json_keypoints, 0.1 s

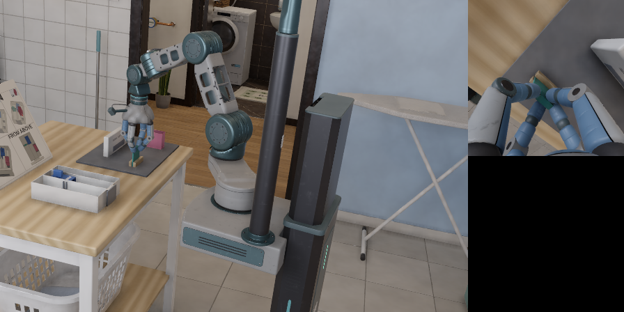R 531 -227 78, 0 0 -100, 12 -99 0, 26, tips 0 -24 157, 14 0 158, 0 20 156, -14 0 158. Base. Camera -381 1388 797, 30 -88 -36, -93 -36 11
{"arm": {"points": [530.9, -227.2, 197.8, 528.3, -204.2, 77.9, 533.7, -249.8, 77.8], "thumb": [0.0, -24.5, 157.3], "index": [13.5, 0.0, 157.6], "middle": [0.0, 20.5, 156.2], "ring": [-14.2, 0.0, 157.5]}, "base": [0.0, 0.0, 0.000]}

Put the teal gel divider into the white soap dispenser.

{"arm": {"points": [530.8, -227.1, 198.1, 528.4, -205.5, 78.2, 533.4, -248.2, 78.1], "thumb": [0.0, -22.8, 156.7], "index": [10.4, 0.0, 155.8], "middle": [0.0, 19.0, 155.6], "ring": [-11.0, 0.0, 155.8]}}
